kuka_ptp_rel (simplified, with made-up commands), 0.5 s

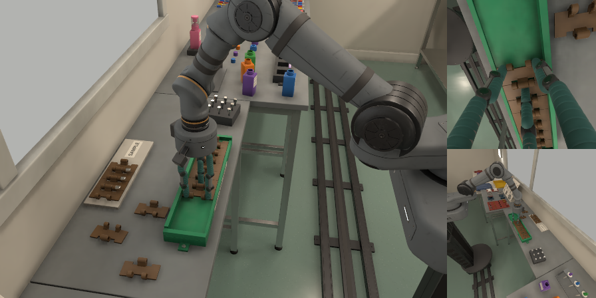R joints -13 33 54 97 -9 35 29, 587 -96 38, 0 0 -100, 85 53 0, 50. Torso joints 849. Base. Camera 387 637 721, 14 -79 -59, -98 -18 0

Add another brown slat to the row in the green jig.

PTP_REL {A1 -0.01, A2 -0.22, A3 0.16, A4 -0.40, A5 -0.67, A6 0.56, A7 0.53}
GRIP(65.0)
